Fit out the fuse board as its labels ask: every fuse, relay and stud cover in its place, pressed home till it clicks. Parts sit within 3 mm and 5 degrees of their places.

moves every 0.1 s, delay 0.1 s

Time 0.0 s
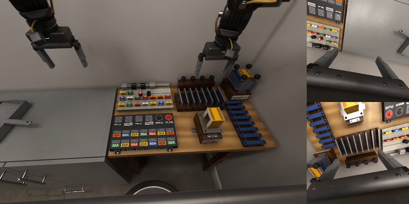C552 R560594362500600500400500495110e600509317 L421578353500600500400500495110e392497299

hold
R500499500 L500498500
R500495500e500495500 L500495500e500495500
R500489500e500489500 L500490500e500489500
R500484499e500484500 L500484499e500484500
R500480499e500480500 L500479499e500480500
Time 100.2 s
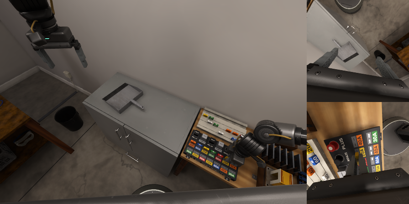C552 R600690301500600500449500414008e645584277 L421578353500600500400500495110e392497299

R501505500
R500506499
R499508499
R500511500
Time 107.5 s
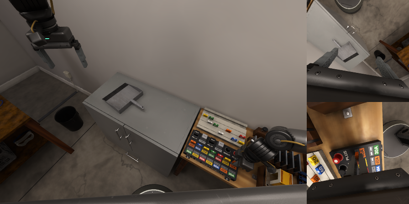C552 R609691296500600500449500414008e649580271 L421578353500600500400500495110e392497299

R500509500
R500513500
R500515500
R500515500
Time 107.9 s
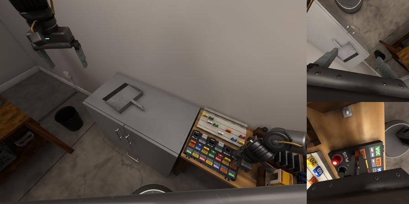C552 R609693296500600500449500414008e649582271 L421578353500600500400500495110e392497299

R500513500
R500511499
R500506499
R500500499
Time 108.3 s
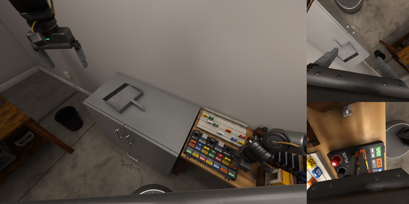C552 R609694296500600500449501414008e649583272 L421579354500600500400500495110e393497300

R500498500
hold
hold
hold
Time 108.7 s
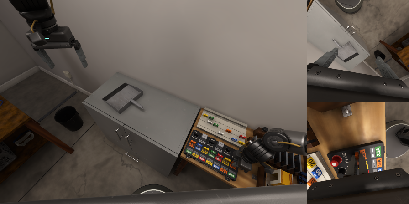C552 R608694295500600500449500414008e648582271 L421578353500600500400500495110e391497298

hold
R500498500500500500510
hold
hold
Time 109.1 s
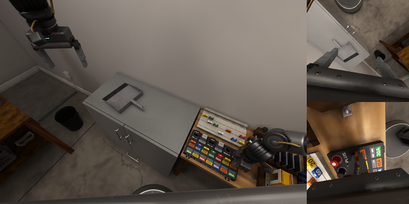C552 R608694295500600500449500414008e648583271 L421578353500600500400500495110e392497299

hold
R500496499
R500487499
R500479505
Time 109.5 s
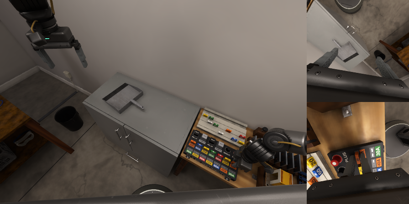C552 R609693296500600500449500414018e648582271 L421578353500600500400500495110e392497299

R498474514
R496478527500500500503e497491516
R494487542e489501526
R492496553e483508533
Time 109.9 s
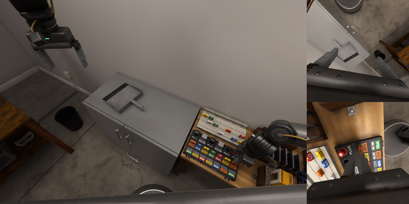C552 R608684301500600500449500414018e649578273 L421578353500600500400500495110e392497299

R492500558e479510536
R492500558
R492500556
R492500555
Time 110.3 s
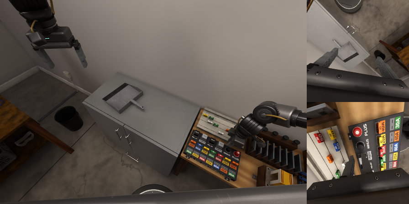C552 R605683322500600500449500414021e641581286 L421578353500600500400500495110e392497298

R492500556
R493503553
R494508546
R496512534
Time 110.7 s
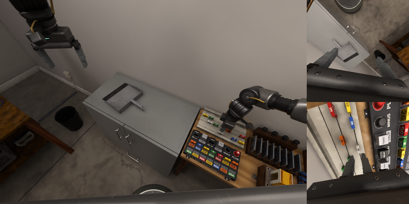C552 R602684345500600500449500414021e630584300 L421578353500600500400500495110e392497299

R497514520
R499512508
hold
hold
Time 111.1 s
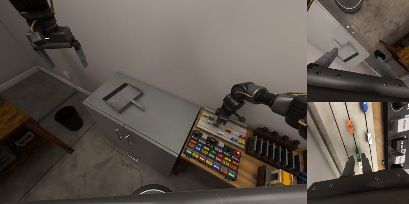C552 R601689354500600500449500414021e621588307 L421578353500600500400500495110e392497299

hold
hold
R500507500
R500514500
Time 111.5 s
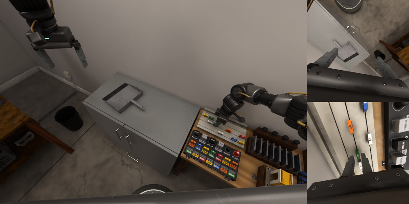C552 R601689354500600500449500414021e621588307 L421578353500600500400500495110e392497299

R500517499
R500514499
R500508500
hold
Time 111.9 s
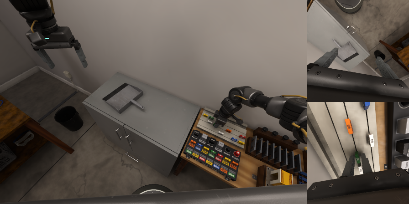C552 R601695354500600500449500414021e618591307 L421578353500600500400500495110e392497299

hold
R500500500500500500479
hold
hold
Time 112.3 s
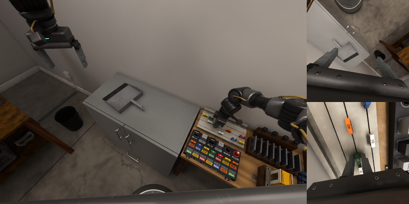C552 R601695354500600500449500414018e618591307 L421578353500600500400500495110e392497299

hold
R500498499
R500491499
R498481499
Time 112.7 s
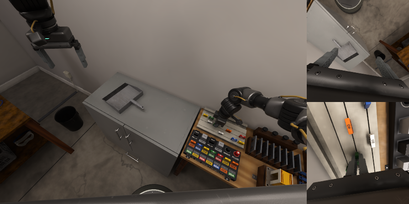C552 R601695354500600500449500414008e618591307 L421578353500600500400500495110e392497299

R491472493e514483498
R481468485
R470476475
R460486468
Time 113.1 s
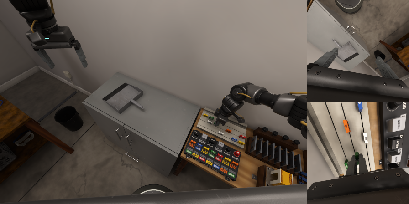C552 R597686351500600500449500414008e623586306 L421578353500600500400500495110e392497299

R455495463
R454499463
R453500463
R452500462e484511508
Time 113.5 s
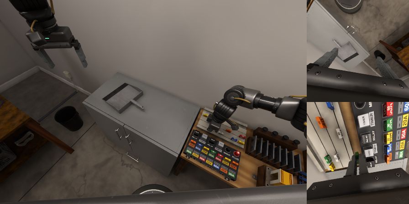C552 R581682338500600500449500414008e624588304 L421578353500600500400500495110e392497299

R453500462e479506514
R454502463e474502519
R460508468e472504518
R468515475e475511511
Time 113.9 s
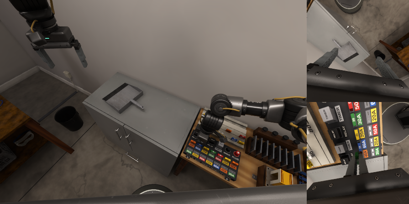C552 R562682323500600500449500414008e616591309 L421578353500600500400500495110e392497299

R481518484
R492516493
R498510498
R500504500
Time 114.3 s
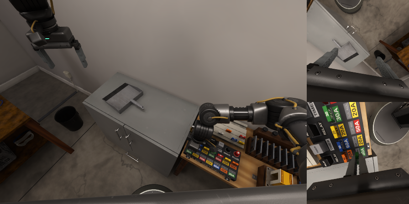C552 R553689316500600500449500414008e609595311 L421578353500600500400500495110e392497299

hold
hold
hold
R500502499
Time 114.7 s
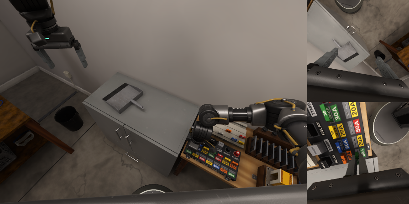C552 R553690316500600500449500414008e608596311 L421578353500600500400500495110e392497299

R500505499
R500506500
R500507500
R500509500
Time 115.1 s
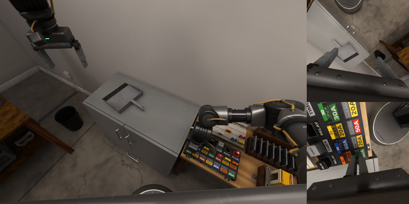C552 R553691316500600500449500414008e608597311 L421578353500600500400500495110e392497299

R500512500
R500514500
R500515500
R500512500
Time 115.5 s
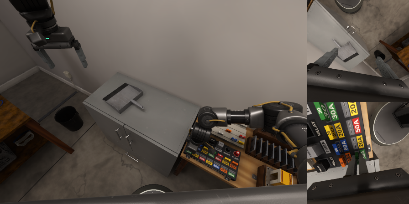C552 R553694316500600500449500414008e608599310 L421578354500600500400500495110e392497299

R500511500
R500506500
R500500500
R500499500
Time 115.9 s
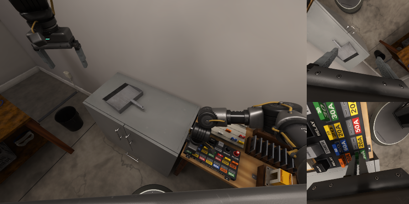C552 R553694317500600500449500414008e608599310 L421579354500600500400500495110e392497300

hold
hold
hold
R500498500
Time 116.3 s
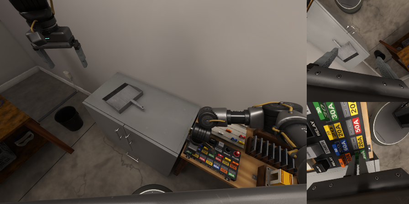C552 R553694316500600500449500414008e608599310 L421578353500600500400500495110e392497299

R500498500500500500510
hold
hold
hold
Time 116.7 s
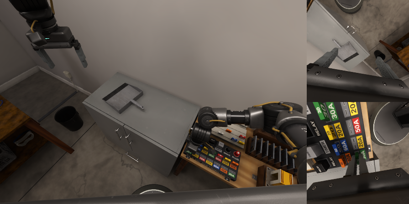C552 R552694316500600500449500414015e608599309 L421578353500600500400500495110e392497299

R500496499
R500488500
R502479504
R507474510
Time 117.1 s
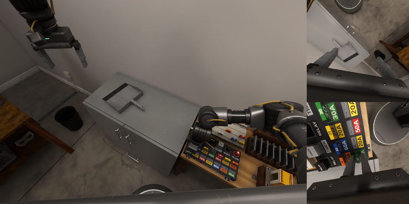C552 R552692316500600500449500414018e608598310 L421578353500600500400500495110e392497299

R514478521500500500503
R521487534e511480504
R527496543
R529499548
